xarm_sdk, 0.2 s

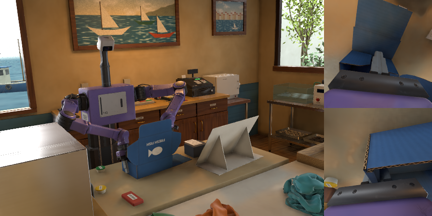R 437 -77 26, 34 -2 -94, -4 100 -3, 14. L 446 214 78, 1 0 -100, 99 14 1, 0. Base. Camera 1896 -823 726, -81 55 -20, 57 82 -5
right.set_servo_cartesian([436.5, -76.7, 25.6, -177.9, 19.7, -176.9])
right.set_gripper_position(130)
left.set_servo_cartesian([446.4, 213.7, 77.5, 179.6, 0.0, 97.8])
left.set_gripper_position(0)
base.move(0.0, 0.0, 0.0)

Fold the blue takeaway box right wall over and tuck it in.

right.set_servo_cartesian([436.9, -77.6, 24.2, -177.4, 20.0, -176.8])
right.set_gripper_position(111)
left.set_servo_cartesian([447.3, 214.3, 77.0, 179.8, -0.3, 98.0])
